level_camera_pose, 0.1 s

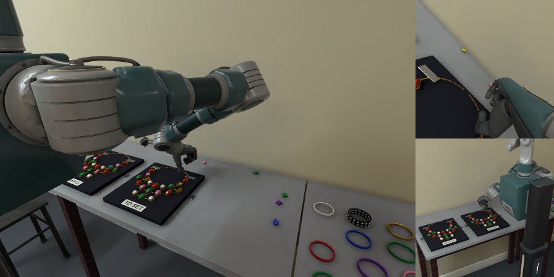R -102 450 754, 14 99 6, 33 -10 94, 18, tips 17 24 107, 17 69 107, 7 44 74, -10 40 66, -22 38 59. Base. Camera 491, -1 39 92, 100 3 0
R474612439514599506533490594018t500500500i500500500m500500500r500500500l500500500 B500500500

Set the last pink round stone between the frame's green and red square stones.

R483614451518598510510488599018t499500500
